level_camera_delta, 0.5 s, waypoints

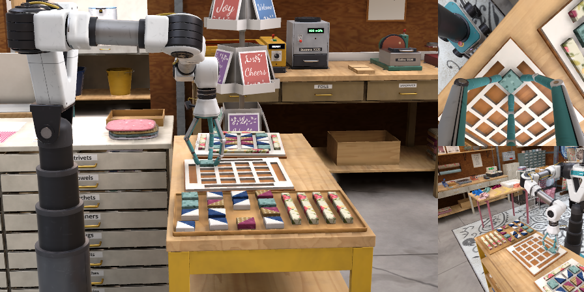R -40 575 2009, 0 100 0, 95 0 31, 52, tips 0 -32 199, 27 16 200, -29 17 200. Base. Camera 605, 0 25 97, 100 1 0

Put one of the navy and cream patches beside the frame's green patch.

R500476499500498500504t500498500i503501500m499501500 B500500500
